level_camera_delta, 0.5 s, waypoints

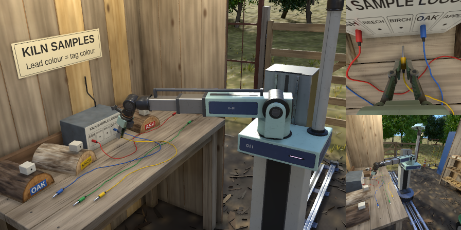R -311 747 1605, -37 89 27, 58 0 81, 13. Base. Camera 1680, -1 37 93, 100 4 0

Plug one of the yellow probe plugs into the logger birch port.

R480500513500496500487
